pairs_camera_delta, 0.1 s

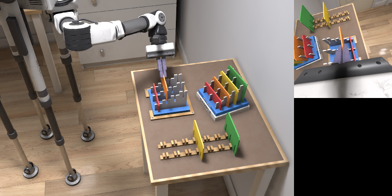R 65 -93 1395, 13 99 -1, -99 13 -9, 3. Base. Camera 1881, -3 -70 -72

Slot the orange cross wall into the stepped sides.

position x=+0 y=+6 z=+6 rotation rx=+0.1 ry=-0.1 rz=+0.0 grip=-3 | base forward=+0 left=+0 turn_left=+0.0
